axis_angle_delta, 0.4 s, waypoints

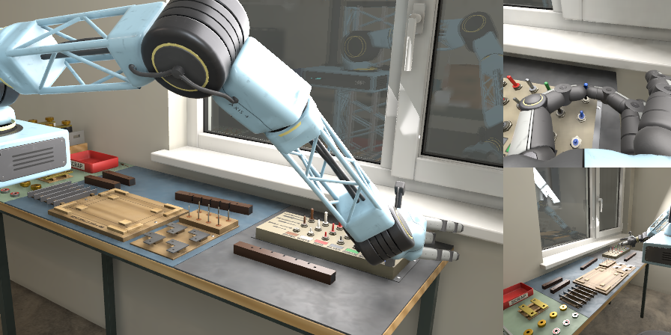R 633 -642 64, 93 13 -33, 14 -99 -1, 0, tips 0 -14 158, 30 106 170, 0 8 160, -30 107 170. Camera -449 -945 509, 80 53 -27, 55 -83 2

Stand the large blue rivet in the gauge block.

position: 0.0 0.0 0.0; gripper: 0.8; thumb: 0.0 -0.4 0.0; index: 0.0 0.7 -0.4; middle: 0.0 0.7 0.0; ring: 0.0 0.7 -0.4
